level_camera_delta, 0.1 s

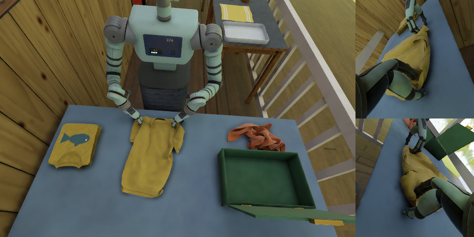R -191 884 531, 1 100 0, 80 0 -60, 36, tips 13 16 105, 17 64 105, 3 65 105. L 50 882 515, 0 100 0, 84 0 54, 34, tips 13 -17 104, 18 -63 105, 4 -64 105. Base. Camera 1697, 4 85 53, 100 -5 0

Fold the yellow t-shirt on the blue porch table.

R499502501500500500494t500503500i500496500m500498500 L500500500500500500495t500497500i500503500m500503499 B500500500
